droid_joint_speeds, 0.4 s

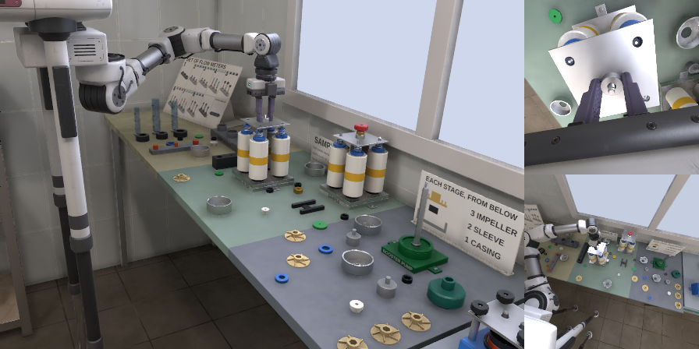R joints -39 108 83 104 71 92 27, 700 -129 214, 0 -1 -100, 100 -6 0, 28. Torso joints 664. Base. Camera -41 -1379 588, 47 80 -36, 87 -50 4

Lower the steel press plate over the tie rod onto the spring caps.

[0.00, -0.03, 0.03, 0.02, 0.03, -0.03, -0.01, 0.82, 0.000, 0.000, 0.000, 0.000]
